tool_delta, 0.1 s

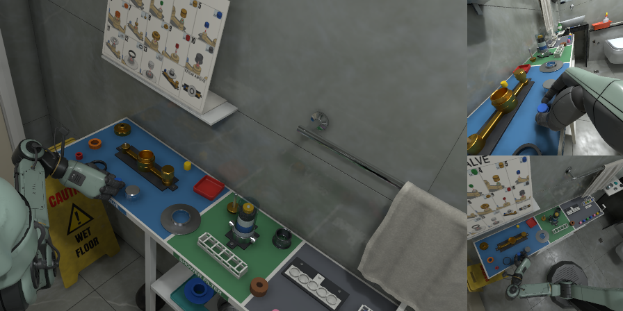R -242 970 979, 49 65 58, 76 0 -65, 12, tips 20 33 149, 21 76 150, 8 52 89, -14 49 80. Camera 988, 8 64 76, 99 -12 0

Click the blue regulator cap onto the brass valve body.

R511497495502500498488t500507498i500492497m500500498r500500498
